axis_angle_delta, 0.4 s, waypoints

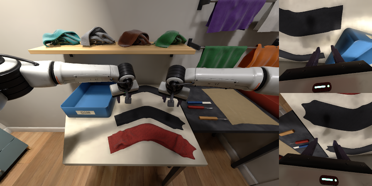R 563 -192 66, 40 -24 -88, 49 87 -1, 68. L 586 98 68, 43 19 -88, -39 92 1, 48. Base. Head 0 38. Camera 157 0 451, 79 0 -61, 0 -100 0

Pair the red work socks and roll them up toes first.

right position: 7.6 -0.7 -0.7; rotation: -0.42 -0.88 0.22 3.5; gripper: 5.6
left position: 7.9 0.3 -0.8; rotation: 0.30 -0.87 -0.39 3.3; gripper: 4.2
